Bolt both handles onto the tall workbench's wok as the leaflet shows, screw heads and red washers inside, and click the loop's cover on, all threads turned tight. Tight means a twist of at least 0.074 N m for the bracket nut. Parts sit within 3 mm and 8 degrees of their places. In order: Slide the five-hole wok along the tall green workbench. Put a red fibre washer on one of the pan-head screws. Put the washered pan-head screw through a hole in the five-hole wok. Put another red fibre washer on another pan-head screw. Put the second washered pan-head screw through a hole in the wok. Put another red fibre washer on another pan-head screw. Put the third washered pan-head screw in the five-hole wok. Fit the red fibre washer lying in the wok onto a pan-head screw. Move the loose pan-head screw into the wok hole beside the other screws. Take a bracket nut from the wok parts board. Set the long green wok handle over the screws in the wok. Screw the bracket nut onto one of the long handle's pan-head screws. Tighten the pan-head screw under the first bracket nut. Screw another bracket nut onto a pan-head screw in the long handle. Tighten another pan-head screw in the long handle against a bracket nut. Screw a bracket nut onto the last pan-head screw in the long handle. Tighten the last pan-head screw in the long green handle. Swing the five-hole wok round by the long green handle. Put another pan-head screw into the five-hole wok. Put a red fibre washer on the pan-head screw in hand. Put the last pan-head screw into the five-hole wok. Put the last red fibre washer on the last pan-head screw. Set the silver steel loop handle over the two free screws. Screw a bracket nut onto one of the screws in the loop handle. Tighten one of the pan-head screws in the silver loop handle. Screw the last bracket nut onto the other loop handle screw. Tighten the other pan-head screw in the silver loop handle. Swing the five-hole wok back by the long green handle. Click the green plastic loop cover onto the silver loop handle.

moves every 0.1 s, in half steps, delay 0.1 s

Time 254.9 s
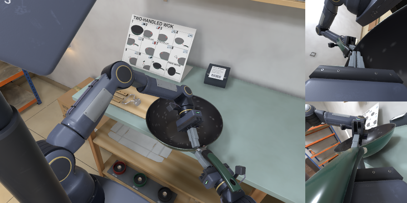C542 R538667366455502589585532542007e592620256 L537664369516530406452586519002e465605400

hold
R498498498 L498498498500500500500
hold
hold
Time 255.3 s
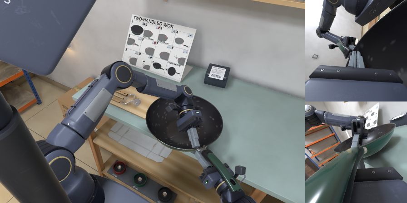C542 R538667366455502589585532542007e592620256 L537664369516530406455587520002e465605400

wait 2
R498498500 L498498498500500500511
R498498502 L498498498499498506500
L498496498488486537500
L497494496478474569500
L499494496473466588500
